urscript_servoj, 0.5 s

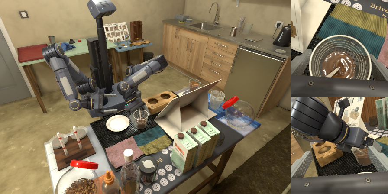R joints 28 12 5 129 77 70 46, 397 -128 164, 40 91 -7, 88 -41 -23, 110. L joints -4 57 56 98 80 -86 105, 527 -15 79, 64 19 -74, 28 -96 0, 108. Torso joints 385. Base. Camera 1172 -428 782, -68 46 -58, 56 83 0
servoj([0.4863, 0.2153, 0.0876, 2.2507, 1.3439, 1.2267, 0.8059]) # right
rq_move(0) # right
servoj([-0.0722, 0.9940, 0.9742, 1.7143, 1.3883, -1.5021, 1.8399]) # left
rq_move(4) # left
set_torso([0.385])
set_base([0.000, 0.000, 0.0000])

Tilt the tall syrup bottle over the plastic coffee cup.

servoj([0.4863, 0.2157, 0.0876, 2.2511, 1.3442, 1.2263, 0.8050]) # right
servoj([-0.0704, 0.8633, 1.0818, 1.7235, 1.5157, -1.5827, 1.7704]) # left
set_base([0.000, 0.000, 0.0001])
